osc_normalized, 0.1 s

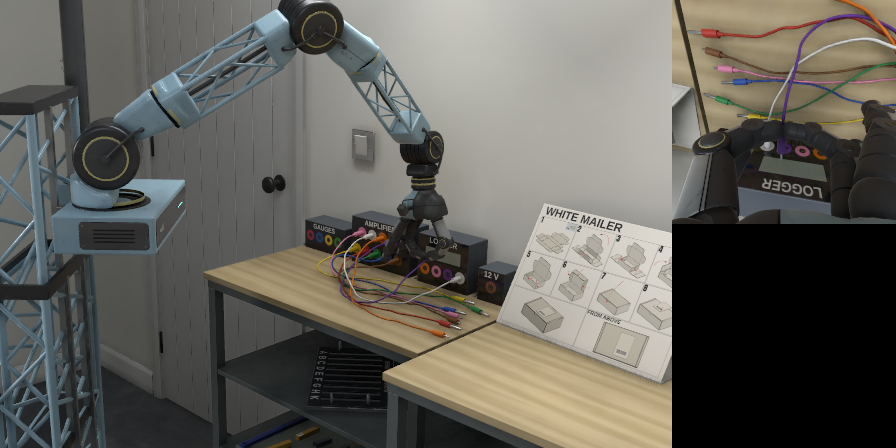R 756 285 104, 7 -10 -99, -73 67 -12, 0, tips 0 -13 158, 30 107 170, 0 8 160, -30 107 170. Base. Camera 548 -1797 757, -1 97 -26, 100 1 1

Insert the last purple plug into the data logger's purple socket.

[0.019, 0.020, -0.087, 0.000, 0.000, 0.000, 1.00, 0.000, 0.000, 0.000, 0.000, 0.000, 0.000, 0.000, 0.000, 0.000, 0.000, 0.000, 0.000, 0.000, 0.000, 0.000]
